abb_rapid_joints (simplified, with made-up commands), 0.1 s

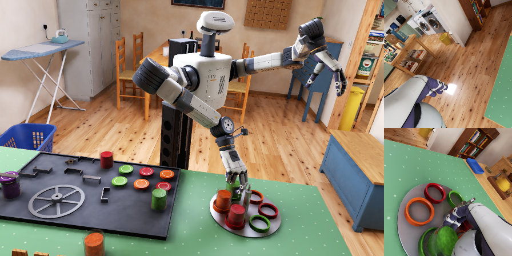R joints -51 120 26 123 45 -53 98, 500 -339 60, 0 0 -100, 95 -32 0, 52, tips 16 12 125, 24 79 125, 6 79 126, -11 42 56, -22 42 51. L joints 110 6 -71 65 68 -98 55, 629 -19 415, 0 0 -100, -100 0 0, 96, tips 15 12 123, 21 -106 124, 4 -106 125, -13 -107 122, -28 -104 102. Torso joints 617. Base. Camera 920 -1146 684, -57 71 -42, 75 65 9
T_ROB_R: MoveAbsJ [-51.1,119.5,25.9,123.1,45.0,-52.6,98.2], v10, fine, tool0;
T_ROB_R: g_MoveTo 52.3;
T_ROB_R: Set_thumb [15.9,11.6,124.8];
T_ROB_R: Set_index [24.2,78.7,125.3];
T_ROB_R: Set_middle [6.4,79.2,125.6];
T_ROB_R: Set_ring [-10.5,42.3,56.0];
T_ROB_R: Set_little [-22.1,42.0,50.8];
T_ROB_L: MoveAbsJ [110.2,6.4,-70.9,65.2,67.5,-97.8,54.5], v10, fine, tool0;
T_ROB_L: g_MoveTo 96.0;
T_ROB_L: Set_thumb [15.1,12.0,123.1];
T_ROB_L: Set_index [21.1,-105.7,124.2];
T_ROB_L: Set_middle [4.0,-106.2,125.3];
T_ROB_L: Set_ring [-12.5,-106.9,121.5];
T_ROB_L: Set_little [-28.1,-104.4,102.2];
Set_torso [616.5];
Set_base [0.0,0.0,0.0];

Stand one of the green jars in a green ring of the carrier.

T_ROB_R: g_MoveTo 65.6;
T_ROB_R: Set_thumb [14.9,4.7,124.8];
T_ROB_R: Set_index [24.2,87.7,125.3];
T_ROB_R: Set_middle [6.4,88.2,125.6];
T_ROB_R: Set_ring [-10.5,42.3,59.0];
T_ROB_R: Set_little [-21.2,40.0,52.8];
Set_base [0.1,0.0,0.0];
